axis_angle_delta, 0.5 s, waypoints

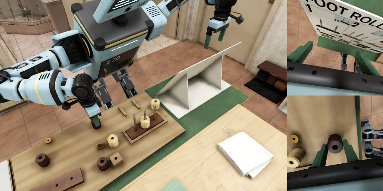R 377 -329 68, 0 0 -100, -100 9 0, 40. L 483 343 252, 0 0 -100, 0 -100 0, 110. Base. Camera 900 -457 702, -56 44 -71, 64 77 -2

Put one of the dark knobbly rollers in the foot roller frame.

right position: 0.5 0.4 2.4; gripper: 3.0
left position: 0.0 0.0 0.0
base: 0.0 0.0 0.0
